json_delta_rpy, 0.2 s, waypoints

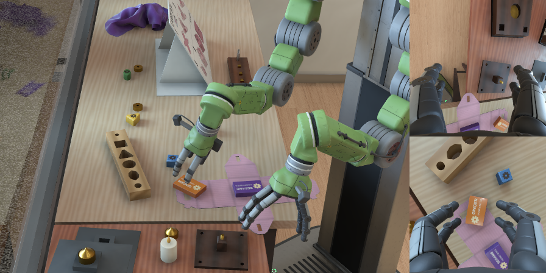R 528 -107 78, 11 -31 -94, -86 -50 6, 68, tips 18 -42 147, 18 42 147, -18 42 147, -18 -42 147. L 520 232 116, 37 3 -93, 83 -46 31, 126, tips 18 74 147, 18 -74 147, -18 -74 147, -18 74 147. Base. Camera 1355 1088 1175, -49 -66 -57, -82 57 3

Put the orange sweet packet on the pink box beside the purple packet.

{"right": {"position": {"x": 5.7, "y": -7.9, "z": -7.6}, "rotation": {"roll": -0.7, "pitch": -4.2, "yaw": -8.5}, "thumb": {"thumb_x": 0.0, "thumb_y": 0.5, "thumb_z": 0.0}, "index": {"index_x": 0.0, "index_y": -0.1, "index_z": 0.0}, "middle": {"middle_x": 0.0, "middle_y": 0.3, "middle_z": 0.0}, "ring": {"ring_x": 0.0, "ring_y": -0.3, "ring_z": 0.0}}, "left": {"position": {"x": -0.2, "y": -0.1, "z": 0.1}, "rotation": {"roll": 0.1, "pitch": 0.0, "yaw": 0.0}}}
